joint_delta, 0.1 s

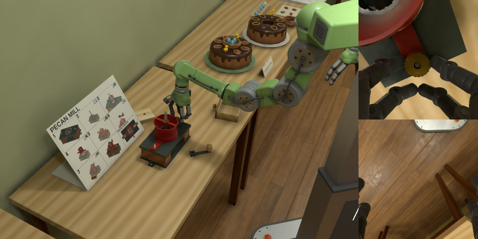R joints -2 -62 96 84 105 165 17, 342 -185 1082, 0 0 -100, 0 100 0, 126, tips 18 -74 147, 18 74 147, -18 74 147, -18 -74 147. L joints 43 10 36 52 137 119 -63, 429 543 916, -1 5 -100, 93 36 1, 28, tips 19 21 146, 18 -23 147, -18 -8 142, -18 8 142. Torso joints 832. Base. Camera -930 876 2078, 74 -18 -64, -23 -97 1

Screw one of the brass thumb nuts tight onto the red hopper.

R500499500501500500500500 L500499500501501500500517t499512500i500489499m500482503r500518503 B500500500
